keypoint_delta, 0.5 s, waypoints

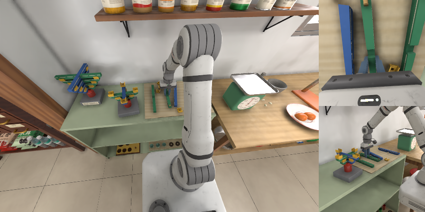R 59 585 589, 0 100 1, -99 0 -12, 20. Base. Camera 610, 0 78 62, 100 0 0

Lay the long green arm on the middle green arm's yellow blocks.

R499472498480501498520501503 B500500500
